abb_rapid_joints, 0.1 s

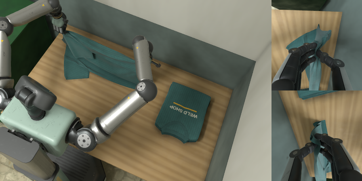R joints 127 33 -127 80 -75 26 -43, 641 -297 243, 14 -2 -99, -99 7 -14, 2, tips 0 -7 143, 23 3 144, 0 12 147, -23 5 145. L joints 123 28 -125 69 -75 29 -56, 674 280 244, 14 -1 -99, 99 -7 14, 1, tips 0 6 142, 23 -8 145, 0 -13 146, -23 -8 144. Torso joints 678. Base. Camera -246 -539 1671, 45 14 -88, 41 -91 6
T_ROB_R: MoveAbsJ [127.0,32.9,-127.1,79.9,-75.0,26.2,-43.4], vmax, fine, tool0;
T_ROB_R: g_MoveTo 1.6;
T_ROB_R: Set_thumb [0.0,-7.0,143.4];
T_ROB_R: Set_index [23.0,2.8,144.5];
T_ROB_R: Set_middle [0.0,12.3,147.5];
T_ROB_R: Set_ring [-23.0,5.4,145.2];
T_ROB_L: MoveAbsJ [122.8,27.7,-125.4,69.1,-75.5,28.9,-55.9], vmax, fine, tool0;
T_ROB_L: g_MoveTo 1.4;
T_ROB_L: Set_thumb [0.0,6.4,142.2];
T_ROB_L: Set_index [23.0,-7.9,145.0];
T_ROB_L: Set_middle [0.0,-12.7,146.5];
T_ROB_L: Set_ring [-23.0,-8.0,144.5];
Set_torso [678.5];
Set_base [0.0,0.0,0.0];

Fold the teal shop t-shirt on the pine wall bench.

T_ROB_R: MoveAbsJ [127.0,32.9,-127.1,80.0,-75.0,26.2,-43.4], vmax, fine, tool0;
T_ROB_R: g_MoveTo 0.0;
T_ROB_R: Set_thumb [0.0,2.1,139.1];
T_ROB_R: Set_index [23.0,2.8,144.3];
T_ROB_R: Set_middle [0.0,1.5,143.5];
T_ROB_R: Set_ring [-23.0,2.5,144.1];
T_ROB_L: MoveAbsJ [122.8,27.8,-125.3,69.2,-75.5,28.9,-55.8], vmax, fine, tool0;
T_ROB_L: g_MoveTo 0.0;
T_ROB_L: Set_thumb [0.0,0.6,139.5];
T_ROB_L: Set_index [23.0,-6.3,144.2];
T_ROB_L: Set_middle [0.0,-5.4,143.8];
T_ROB_L: Set_ring [-23.0,-7.3,144.0];
Set_base [-0.2,-0.2,0.0];
